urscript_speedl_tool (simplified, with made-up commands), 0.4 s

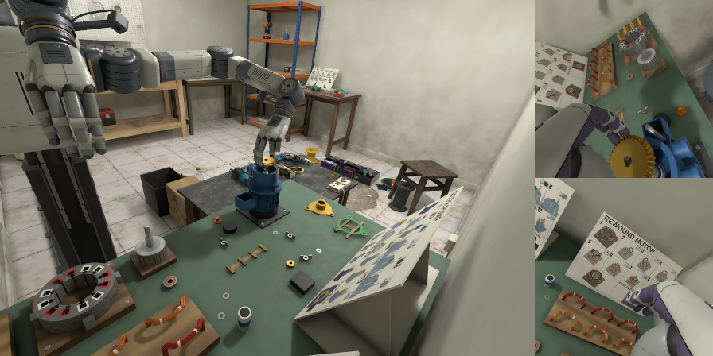R -281 150 389, 1 100 0, 59 0 -81, 96, tips 15 -12 123, 21 106 124, 4 106 125, -13 107 122, -28 104 102. L 17 321 726, 0 100 0, 53 0 85, 59, tips 15 -12 125, 24 -86 126, 6 -86 125, -10 -43 56, -22 -42 51. Base. Camera 537, 3 48 88, 100 -6 0

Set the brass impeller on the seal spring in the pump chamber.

right: speedl(in_tool([0.000, 0.000, 0.000, 0.00, 0.00, 0.00]), a=5)
right: rq_move(0)
right: set_thumb([0.000, 0.000, 0.000])
right: set_index([0.000, 0.000, 0.000])
right: set_middle([0.000, 0.000, 0.000])
right: set_ring([0.000, 0.000, 0.000])
right: set_little([0.000, 0.000, 0.000])
left: speedl(in_tool([0.003, 0.007, 0.010, 0.00, 0.00, 0.11]), a=5)
left: rq_move(137)
left: set_thumb([0.000, 0.000, 0.000])
left: set_index([0.000, 0.000, 0.000])
left: set_middle([0.000, 0.000, 0.000])
left: set_ring([0.000, 0.000, 0.000])
left: set_little([0.000, 0.000, 0.000])
set_base([0.000, 0.000, 0.000])
